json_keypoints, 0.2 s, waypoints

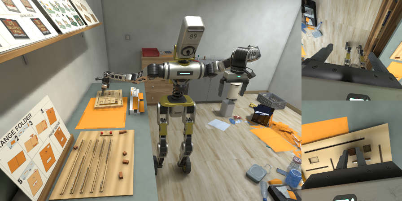R -270 -693 879, 4 -32 -95, -100 -10 0, 25. L 464 155 1226, 0 0 -100, 0 -100 0, 110. Base. Camera 1208 -337 1603, -87 7 -48, 8 100 2
{"right": {"points": [-274.1, -654.2, 992.9, -247.4, -690.9, 879.5, -292.1, -695.3, 879.3]}, "left": {"points": [464.1, 155.5, 1345.8, 464.2, 90.4, 1225.9, 464.0, 220.4, 1225.8]}, "base": [0.0, 0.0, 0.000]}

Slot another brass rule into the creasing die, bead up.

{"right": {"points": [-273.7, -655.0, 1001.2, -247.4, -690.9, 887.5, -292.1, -695.3, 887.4]}, "left": {"points": [464.4, 155.0, 1345.6, 464.5, 90.0, 1225.6, 464.3, 219.9, 1225.5]}, "base": [0.7, 0.0, 0.000]}
